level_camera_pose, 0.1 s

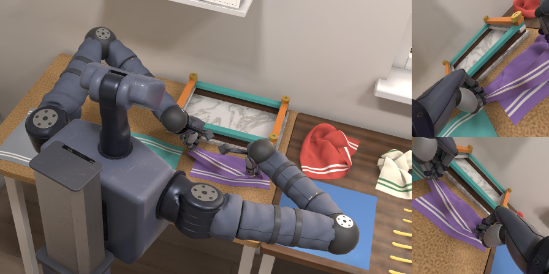R 239 1314 1250, 2 100 4, 11 -4 99, 0, tips 15 44 122, 22 47 125, 5 49 126, -13 47 122, -28 49 109. L 65 1314 1342, 1 100 4, -46 4 -89, 0, tips 16 -34 124, 20 -47 125, 3 -45 125, -12 -47 122, -28 -49 109. Base. Camera 2144, 5 69 72, 100 -8 0
R560829563502600504511496599000t500500500i500500500m500500500r500500500l500500500 L516829585501600504454504411000t500500500i500500500m500500500r500500500l500500500 B500500500

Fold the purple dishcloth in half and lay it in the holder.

R560827564t504521490i497485493m500490495 L517827586t502476490i499515493m501506497
